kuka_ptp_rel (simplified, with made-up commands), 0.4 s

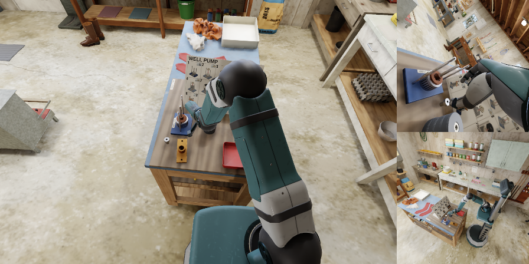R joints -25 52 108 -38 -17, 623 269 171, 41 -1 -91, 73 60 32, 33, tips 15 11 124, 15 73 125, 6 44 75. Torso joints 806. Base. Head 6 56. Camera 11 180 925, 56 6 -83, 10 -100 0

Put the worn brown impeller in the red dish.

PTP_REL {A1 -0.60, A2 -2.88, A3 -9.38, A4 19.62, A5 34.46}
GRIP(18.1)
SET_thumb({thumb_x 0.9, thumb_y 10.0, thumb_z -1.1})
SET_index({index_x 1.1, index_y -13.1, index_z -2.0})
SET_middle({middle_x 0.0, middle_y -0.1, middle_z -2.0})
